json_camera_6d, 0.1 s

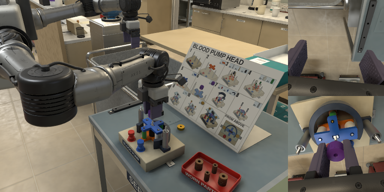R 28 51 776, 1 88 48, 53 40 -74, 27. L -59 -252 1114, 1 88 48, 38 44 -81, 94. Base. Camera 563, -1 -88 -48
{"right": {"position": [0.028, 0.051, 0.776], "rotation": [0.845, -0.263, 0.466, 0.535, 0.400, -0.744], "gripper": 0.027}, "left": {"position": [-0.059, -0.252, 1.114], "rotation": [0.923, -0.191, 0.334, 0.385, 0.440, -0.811], "gripper": 0.094}, "base": [0.000, 0.000, 0.000]}

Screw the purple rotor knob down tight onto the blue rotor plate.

{"right": {"position": [0.028, 0.071, 0.787], "rotation": [0.845, -0.262, 0.466, 0.534, 0.400, -0.745], "gripper": 0.000}, "left": {"position": [-0.059, -0.252, 1.114], "rotation": [0.923, -0.191, 0.334, 0.385, 0.440, -0.811], "gripper": 0.094}, "base": [0.000, 0.000, 0.000]}
